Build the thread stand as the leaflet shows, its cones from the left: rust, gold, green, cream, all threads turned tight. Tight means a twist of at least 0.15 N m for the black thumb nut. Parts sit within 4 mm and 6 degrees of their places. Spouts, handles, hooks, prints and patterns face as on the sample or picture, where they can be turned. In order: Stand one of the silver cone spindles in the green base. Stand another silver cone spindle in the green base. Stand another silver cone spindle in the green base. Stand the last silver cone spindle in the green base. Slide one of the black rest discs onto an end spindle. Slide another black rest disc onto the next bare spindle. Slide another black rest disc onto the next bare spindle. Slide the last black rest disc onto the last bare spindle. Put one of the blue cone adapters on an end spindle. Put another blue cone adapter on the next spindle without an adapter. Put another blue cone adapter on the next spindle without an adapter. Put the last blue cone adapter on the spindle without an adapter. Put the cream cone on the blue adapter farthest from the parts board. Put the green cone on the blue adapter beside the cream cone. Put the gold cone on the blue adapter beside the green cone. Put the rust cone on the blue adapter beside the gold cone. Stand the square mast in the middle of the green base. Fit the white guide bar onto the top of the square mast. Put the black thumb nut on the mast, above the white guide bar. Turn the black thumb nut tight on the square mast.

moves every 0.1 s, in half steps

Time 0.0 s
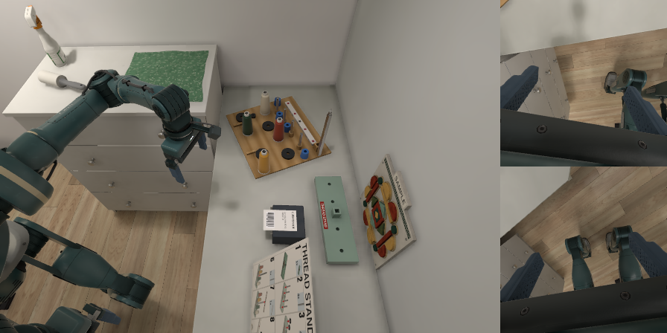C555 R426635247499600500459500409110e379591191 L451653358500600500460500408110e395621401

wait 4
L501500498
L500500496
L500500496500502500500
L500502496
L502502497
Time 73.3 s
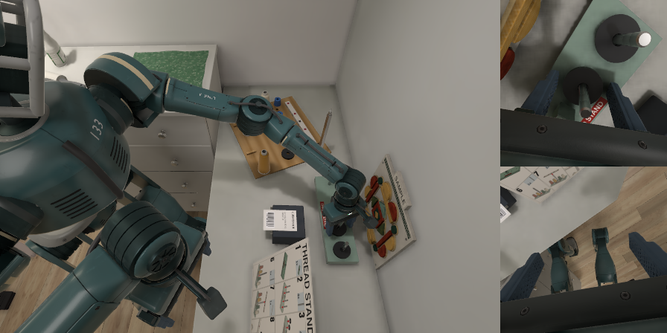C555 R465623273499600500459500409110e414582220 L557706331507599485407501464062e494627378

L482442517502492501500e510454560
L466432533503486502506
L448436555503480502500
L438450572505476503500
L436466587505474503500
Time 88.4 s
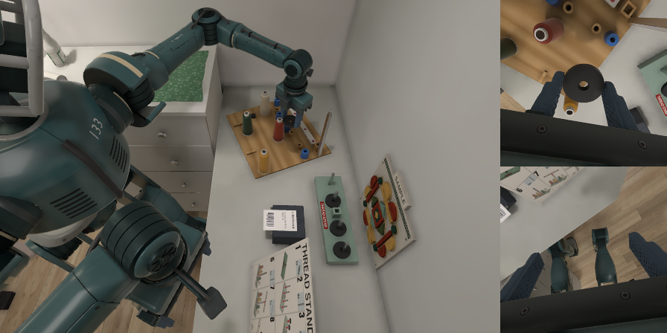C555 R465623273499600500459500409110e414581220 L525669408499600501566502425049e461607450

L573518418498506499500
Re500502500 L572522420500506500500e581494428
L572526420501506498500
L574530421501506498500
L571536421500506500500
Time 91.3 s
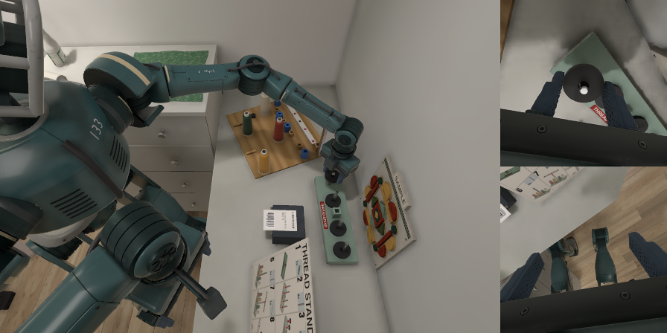C555 R465623273499600500459500409110e414582220 L557698373500600501559501420049e493618405

L501554498
L500542500
L500528500
L500518500
hold
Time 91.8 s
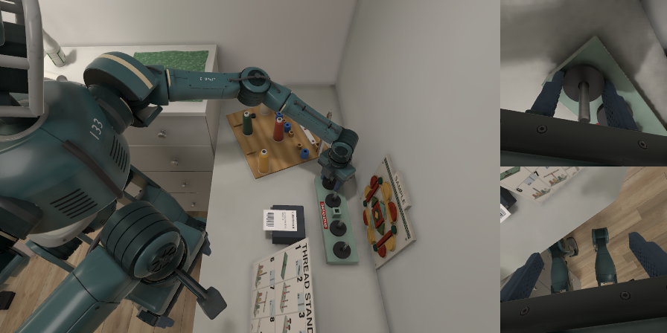C555 R465623273499600500459500409110e414581220 L557707373500600501559501419049e493624401

hold
hold
hold
hold
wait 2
L500502500500500500513
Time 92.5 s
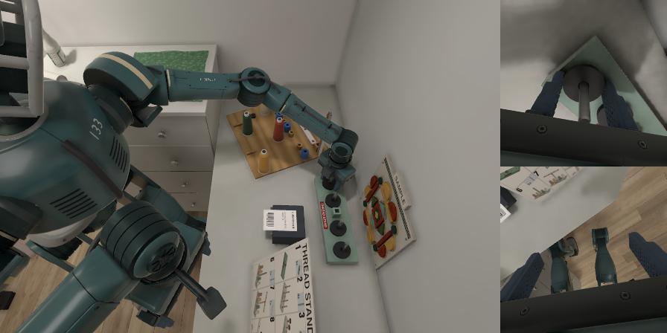C555 R465623273499600500459500409110e414582220 L557708373500600501559501419051e493624401

L502502501
hold
L500494500
L497480501501502498500
L492466502501508498500
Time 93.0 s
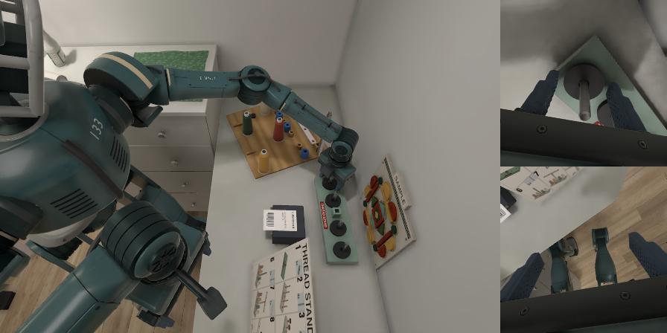C555 R465623273499600500459500409110e414582220 L556705373501600502558501419062e493623402

L470456503503520495500e492458556
L445454506505532491487
L423460519506546487500
L415470535508556484500
L424484557507562481500
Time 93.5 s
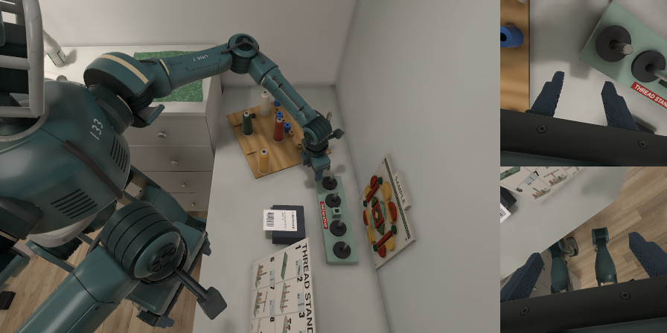C555 R465623273499600500459500409110e414582220 L540695378513599504524501403049e486613424

L443494571504566479500
L472506586501566479500
L500514593498562480500
L522518588498554485500
L532516575498542487500
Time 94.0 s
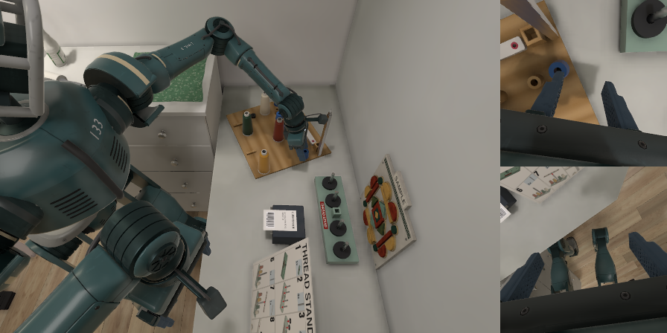C555 R465623273499600500459500409110e414582220 L537697400529595491470500404049e468611445

L528516554498528492500
L519516537499518495500
L510508518
L503502507
L500500500500500500500
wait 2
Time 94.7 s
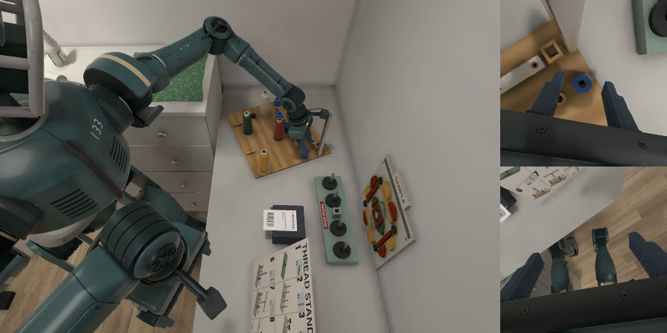C555 R465623273499600500459500409110e414582220 L541700407531594487460501408049e466612446

L500500500
hold
L500506500
L498518499
L498530499
L500538500e517502487
L500538500
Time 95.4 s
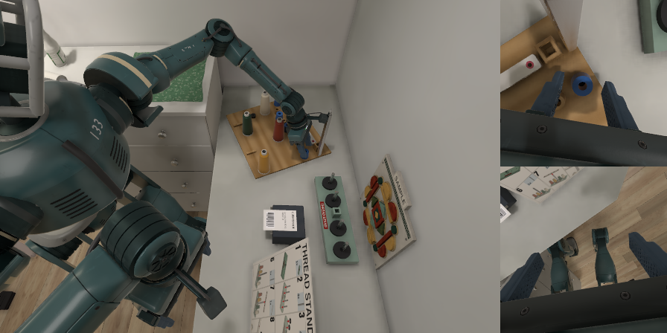C555 R465623273499600500459500409110e414582220 L540706407531594487460500408049e468613444

L501530498
L498524499
L500516500
L500508500
hold
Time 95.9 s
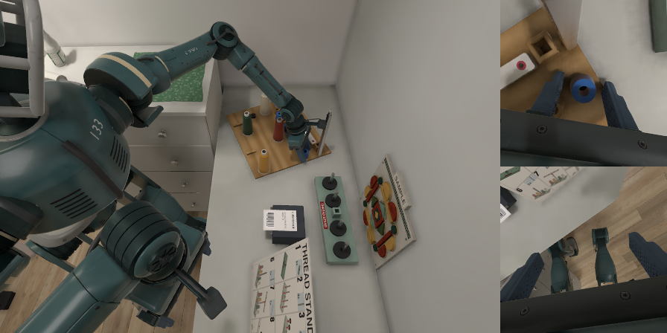C555 R465623273499600500459500409110e414582220 L540711407531594487460501408049e470614442

hold
L500500500500500500476
hold
hold
hold
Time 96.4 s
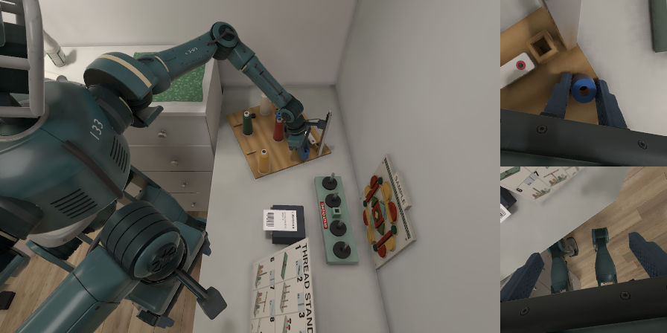C555 R465623273499600500459500409110e414582220 L540711407531594487460501408031e470614442

hold
hold
L500498500
L499484497
L497466489500502500500
L492452467500504500500
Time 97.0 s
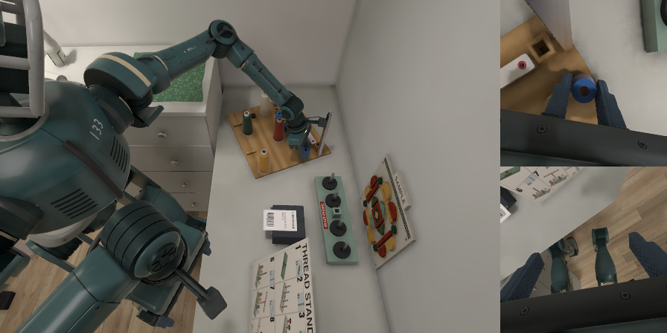C555 R465623273499600500459500409110e414582220 L540706405531594487459501409030e469613443

L488448443500504500500
L488448420500506500500
L489452407499506502500
L493454400499508502500
L498458398500508500500
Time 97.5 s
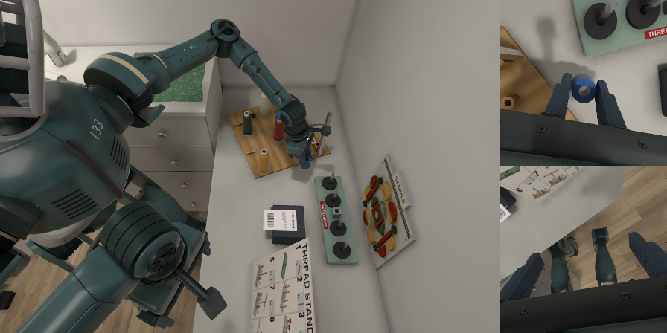C555 R465623273499600500458500409110e414582220 L537694382529594485454500411030e472611441

L504460397500508500500e542492458
L507462396500510500500e549486446
L513464398500510500500e547488442
L517466398498510499500e546496436
L520470398498510499500e545496429
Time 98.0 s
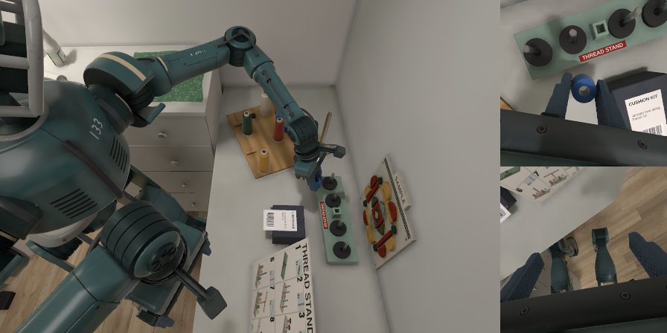C555 R465623273499600500459500409110e414581220 L541684355528594482447500415030e484609427

L524472398500510500500e545492422
L530476397500508500500
L534482397500508500500
L539490400498508499500
L545498403498508499500
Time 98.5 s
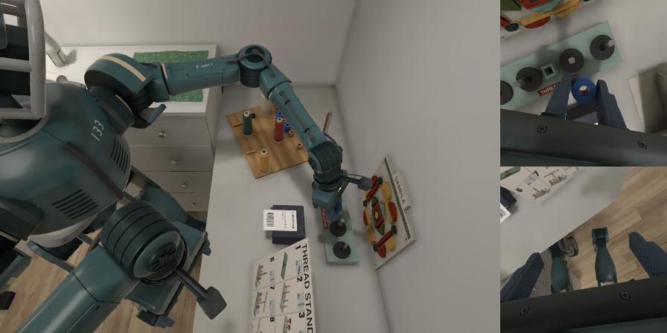C555 R465623273499600500459500409110e414582220 L549680328527594480440500420030e495609404

L543512414500506500500
L539524428501506498500
L530530450
L519528469
L508518486498500499500
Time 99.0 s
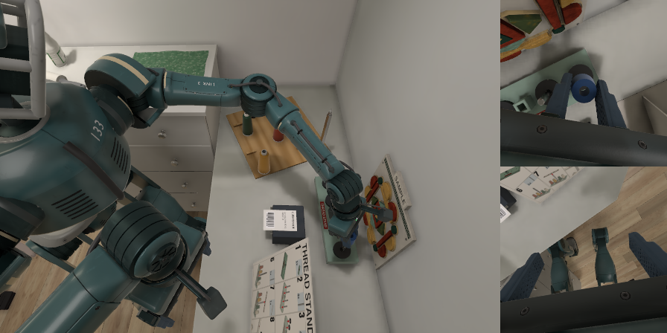C555 R465623273499600500459500409110e414582220 L557686314526594479438500422030e497615382

hold
L502500501
hold
L502502501
L500512500e501496491
L499524502502500501500e498506492
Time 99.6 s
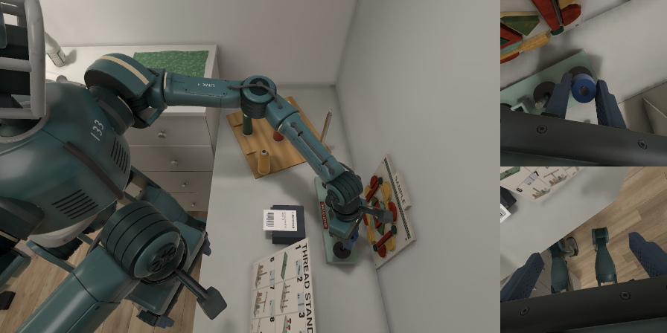C555 R465623273499600500459500409110e414582220 L557687314526594479437500422030e497615381

L501524503e498510492
L500522500
L500520500
L500528500
L500538500
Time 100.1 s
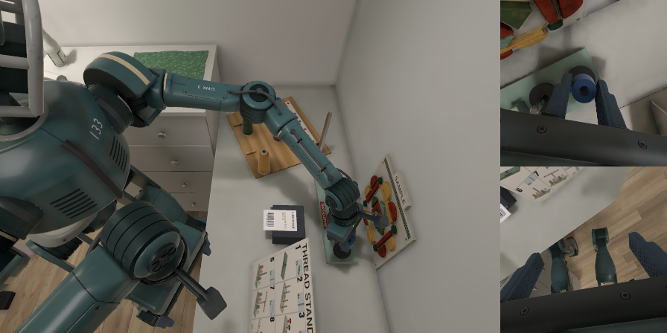C555 R465623273499600500459500409110e414582220 L557693314526594479438500422030e496619379

L500548500
L500546500
L500538500
L500524500
L500516500
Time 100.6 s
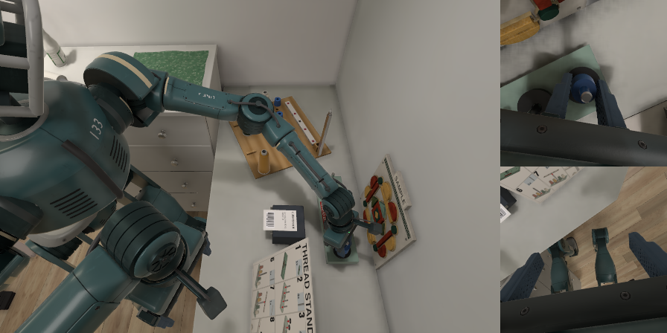C555 R465623273499600500458500409110e414581220 L557704314526594479437500422030e494625376

L500506500
hold
L500502500
hold
hold
L500502500500500500513
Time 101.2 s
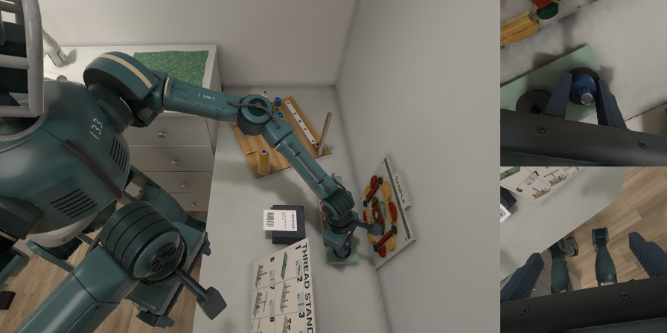C555 R465623273499600500459500409110e414581220 L557704314526594479437501422030e494625376

L502500501
hold
L500494500
L500478500
L501460503500498500500
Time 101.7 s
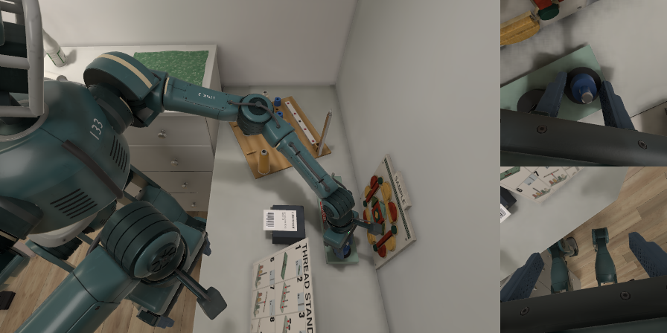C555 R465623273499600500459500409110e414582220 L557703314526594479437500422043e495624377

L499438513500492500500e512456531
L494424529502482501500
L485424559501472503500
L480434584501466503500
L477446600501460503500
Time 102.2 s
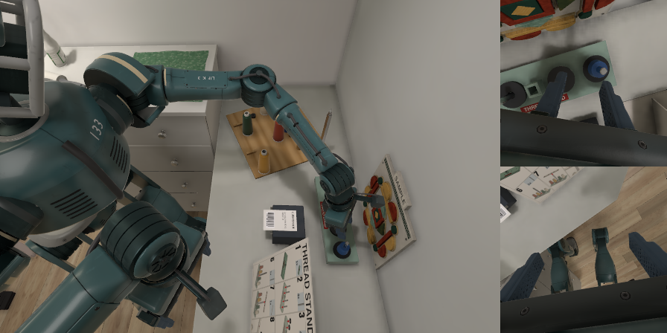C555 R465623273499600500459500409110e414582220 L555685325529595485453500412043e496612392

L475456604502454504506
Re500498500 L474464608502450504500e480466584
L473468610502448504500
L472472612500446504500
L471478613500442504500
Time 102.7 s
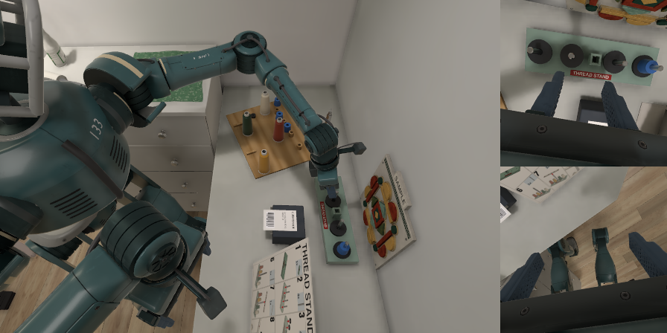C555 R465623273499600500459500409110e414581220 L548675353530595499496500400049e491604414

L470480615500440504500
L471482613501438505500
L470486615499436506500e461494561
L468490614499436506500e458496558
L468494614498436503500e453500558
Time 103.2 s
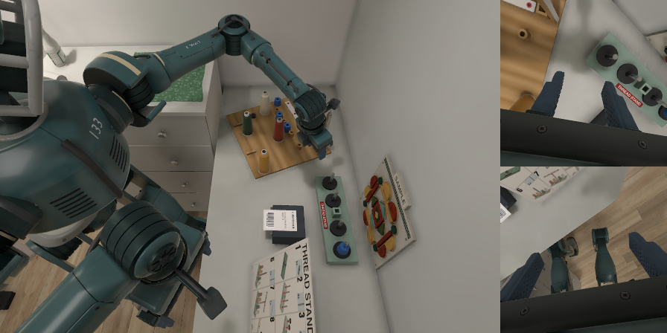C555 R465623273499600500459500409110e414581220 L540671383522597513550500414049e480603432

L468496611498436503500
L468498611498438503500
L468504611498438503500
L468510611498438503500
L469514610496440502500
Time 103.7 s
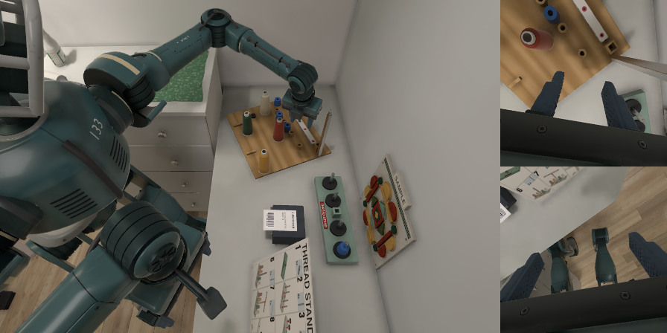C555 R465623273499600500459500409110e414581220 L532671413510597521589501455049e467605446

L470518608497442501500
L471526606497444501500
L470536603497448501500
L470544599497450501500
L475556592497454501500
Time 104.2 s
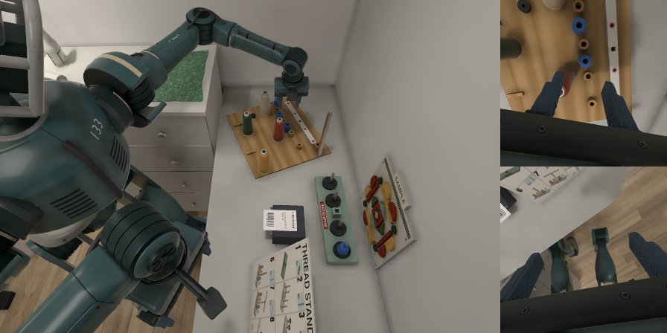C555 R465623273499600500459500409110e414581220 L523679441499598520600500504049e455608453

L477566584498458499500
L481574570498464499500
L484574553498472499500
L491560534500480500500
L494544522500486500500
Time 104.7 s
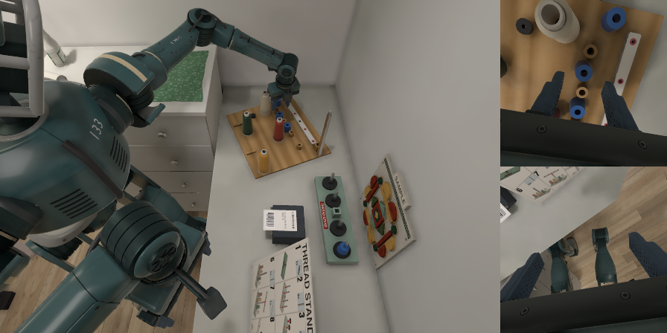C555 R465623273499600500459500409110e414581220 L518696458493598517594501533049e455609453

L497524510
hold
hold
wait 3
L501500498
hold
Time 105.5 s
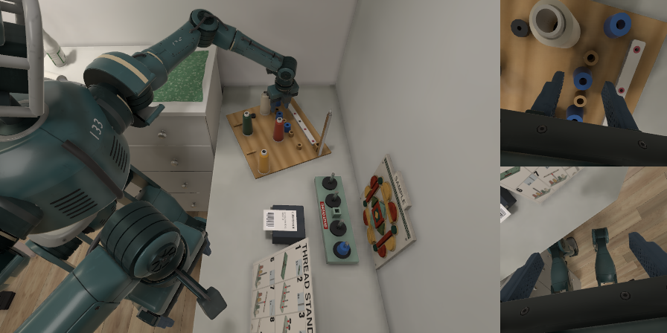C555 R465623273499600500459500409110e414581220 L518699459493598517593500536049e456609453

hold
hold
L501512498
L501526498
L502538501
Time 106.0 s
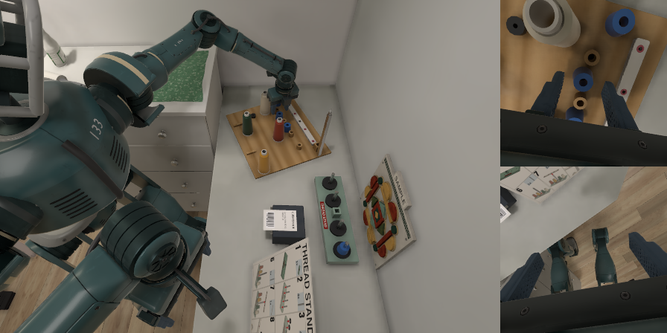C555 R465623273499600500459500409110e414581220 L518703458493598517593500536049e457610452

L502540501
L500536500
L500528500
L500518500
L500512500
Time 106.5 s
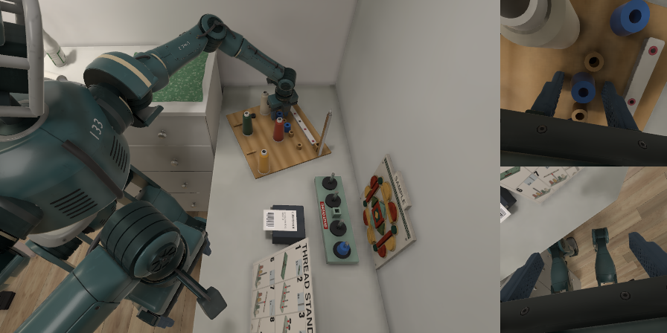C555 R465623273499600500459500409110e414581220 L518710459493598517593500536049e461612449

hold
L500502500
hold
L500500500500500500476
hold
hold
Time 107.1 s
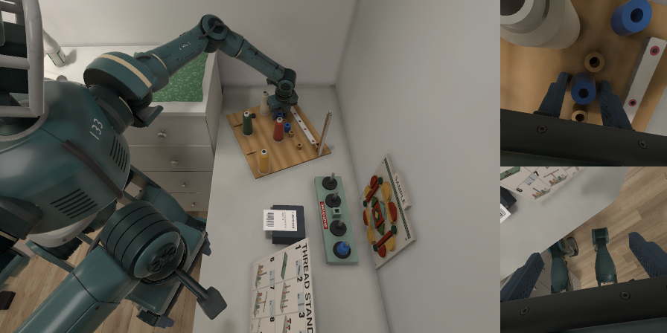C555 R465623273499600500458500409110e414581220 L518711459493598517593500536035e462612449

hold
hold
hold
L500490500
L500472500500504500500
L502448497500512500500
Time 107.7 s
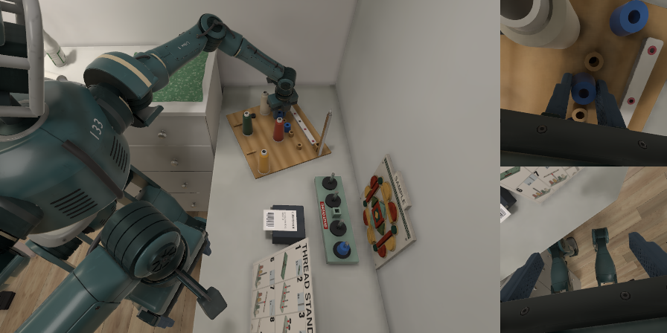C555 R465623273499600500459500409110e414581220 L518708459493598517594500535030e460611450

L506426490500522500500
L506416483500530500500
L509414473500534500500
L512422465500536500500
L516432458500536500500
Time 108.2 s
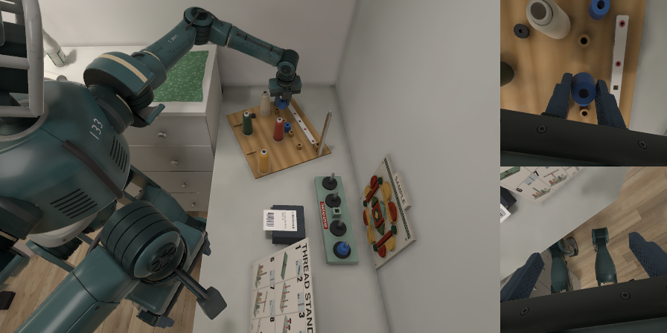C555 R465623273499600500458500409110e414581220 L521688453498598518600500509030e452608455

L516442454500538500500
L516450451502538501500
L518458448501536503500
L519464446499536502500
L519470446498538499500
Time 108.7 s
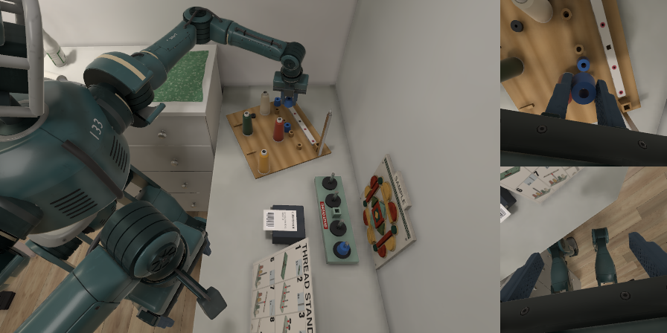C555 R465623273499600500459500409110e414581220 L525675440503598518597501476030e453608454

L517474445500538500500
L518476443500536500500
L518480443500536500500
L518484443500536500500
L518488443500538500500
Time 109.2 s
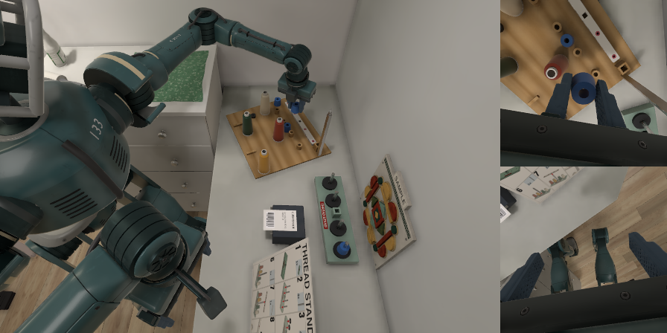C555 R465623273499600500459500409110e414581220 L530669425509598516583501445030e459607451

Re498500499 L517490445500538500500e526490483
L517492445500536500500
L519490446498536499500
L517496445499536502500
L517498445499536502500
